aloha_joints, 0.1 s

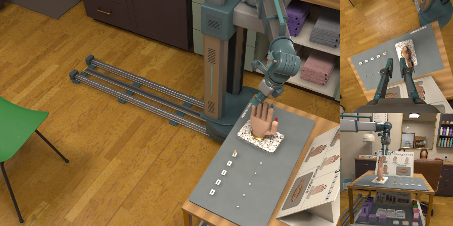R joints 61 96 115 117 -17 -105 -45, 311 -599 1039, -34 1 -94, 31 95 -10, 17. Torso joints 694. Base. Camera 652 -1618 2165, -40 53 -75, 84 53 -7
[1.059, 1.672, 0.115, 0.117, -0.304, -1.839, -0.782, 0.18, 0.694, 0.000, 0.000, 0.000]

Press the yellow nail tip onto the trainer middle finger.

[1.122, 1.634, 0.122, 0.124, -0.233, -1.744, -0.524, 0.18, 0.694, 0.000, 0.000, 0.000]
